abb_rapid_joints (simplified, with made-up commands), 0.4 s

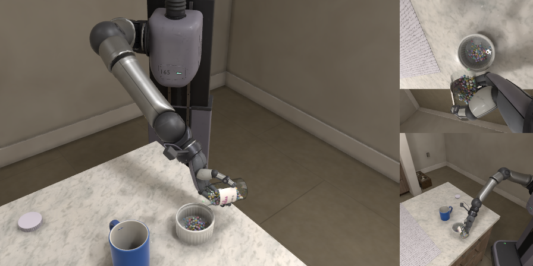R joints 113 -2 45 69 -6 -16 126, 613 203 100, 40 92 -6, 5 -8 -100, 40, tips 14 13 104, 18 64 105, 3 66 106, -11 66 102. Torso joints 778. Camera 1256 171 704, -82 -5 -57, -9 99 4
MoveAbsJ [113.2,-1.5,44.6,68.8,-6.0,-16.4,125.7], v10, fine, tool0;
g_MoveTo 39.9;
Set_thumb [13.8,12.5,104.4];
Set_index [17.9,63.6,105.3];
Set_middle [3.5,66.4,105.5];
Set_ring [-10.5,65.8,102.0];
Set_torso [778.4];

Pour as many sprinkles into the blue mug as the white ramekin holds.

MoveAbsJ [116.1,-3.6,41.9,69.3,-6.1,-16.7,127.6], v30, fine, tool0;
g_MoveTo 24.9;
Set_thumb [15.0,42.4,96.4];
Set_index [17.2,45.9,101.3];
Set_middle [3.4,56.1,102.8];
Set_ring [-10.0,61.5,101.2];
